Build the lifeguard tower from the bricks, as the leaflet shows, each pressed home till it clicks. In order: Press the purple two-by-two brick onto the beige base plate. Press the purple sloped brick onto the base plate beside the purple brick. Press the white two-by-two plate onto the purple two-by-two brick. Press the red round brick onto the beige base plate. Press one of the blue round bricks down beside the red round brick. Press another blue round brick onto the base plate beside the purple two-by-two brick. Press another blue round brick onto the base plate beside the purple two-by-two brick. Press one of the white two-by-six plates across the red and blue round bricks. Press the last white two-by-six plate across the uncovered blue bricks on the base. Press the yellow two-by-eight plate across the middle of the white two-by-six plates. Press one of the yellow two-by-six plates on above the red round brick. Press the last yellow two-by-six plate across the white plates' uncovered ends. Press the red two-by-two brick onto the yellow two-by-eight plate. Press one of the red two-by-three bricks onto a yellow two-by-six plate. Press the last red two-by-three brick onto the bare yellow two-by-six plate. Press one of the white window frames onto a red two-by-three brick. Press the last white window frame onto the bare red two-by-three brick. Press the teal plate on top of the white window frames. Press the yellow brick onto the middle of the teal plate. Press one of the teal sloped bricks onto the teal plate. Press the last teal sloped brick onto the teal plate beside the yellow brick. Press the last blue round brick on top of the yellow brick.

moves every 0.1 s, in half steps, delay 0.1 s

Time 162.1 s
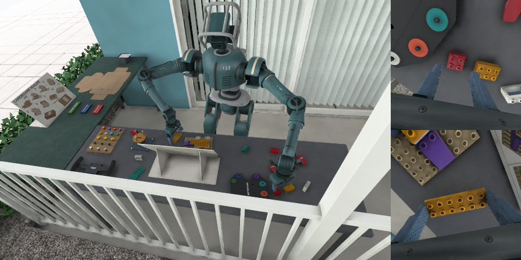C546 R427774499500600500445500416095e390683554 L567770391500600500593500537046e595692458

R550480498500536500500
R552486498500538500500
R554490498500538500500
R554494498500538500500
R554494496500536500500
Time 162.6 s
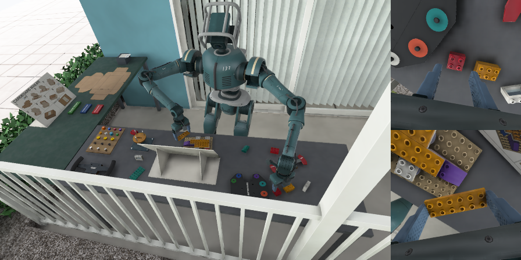C546 R441769498499600500420500440095e393682548 L566770391500600500593500537046e595692458

R554496498500536498500
R554494496500538498500e521498465
R554496498500538500500
R554496498500538500500
R554496498500538500500
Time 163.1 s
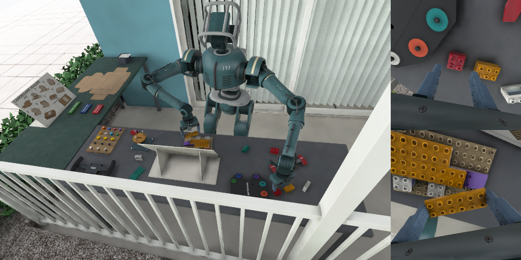C546 R455768497500600500404500470095e398683538 L567770391500600500593500537046e595692458

R554496496500536500500
R554502496500536500500
R548510498500536500500
R540516498498532500500
R522518499498522500500
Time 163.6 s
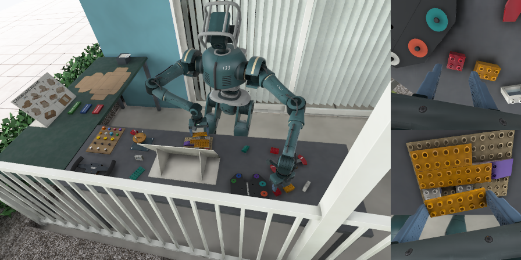C546 R469769497500600501400500503095e406686529 L567770391500600500593500537046e595692458

R510516500500514500500
R502508500
R502502500500502500500
R500500500
hold
R500502500
